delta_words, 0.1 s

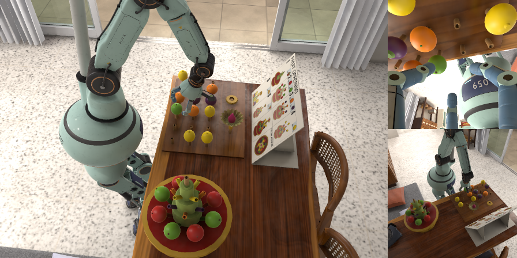R -38 1071 1021, -32 94 11, -75 -19 -63, 62, tips 0 -39 147, 33 20 147, -34 19 147. Base. Camera 1997, 0 77 64, 100 -1 0

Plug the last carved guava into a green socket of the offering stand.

R left 7 down 23 away 39 tipaway 2 ccw 2 tipleft 2 close 1i500500500m500500500 B500500500
